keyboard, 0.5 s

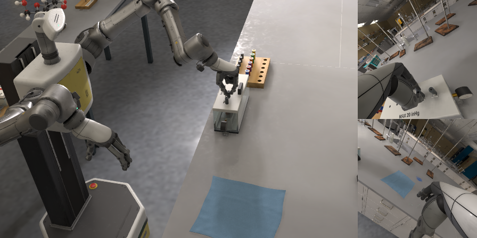R -290 880 973, 0 100 0, 96 0 -29, 104, tips 9 -10 133, 25 112 135, 7 113 135, -11 113 131. L 100 1032 1483, 0 100 0, -100 0 1, 0, tips 17 -39 133, 17 -62 135, 7 -48 68, -11 -47 60. Base. Camera 1184, -6 61 79, 100 9 0

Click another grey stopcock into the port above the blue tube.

L> a1 f12
